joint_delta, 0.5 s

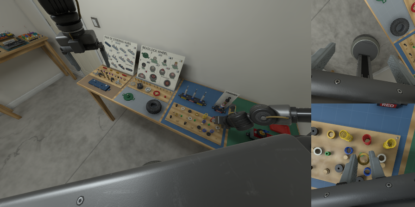R joints 68 84 -117 128 -24 -46 -57, 342 -474 90, 42 -11 -90, -28 -96 -1, 24. L joints 130 16 -117 88 -77 39 157, 549 169 460, 0 0 -100, 0 -100 0, 110. Torso joints 904. Base. Camera 120 -14 723, 57 -11 -81, -20 -98 0

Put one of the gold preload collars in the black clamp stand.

R615324616390096560957490 L499499499497500501498500 B500500500
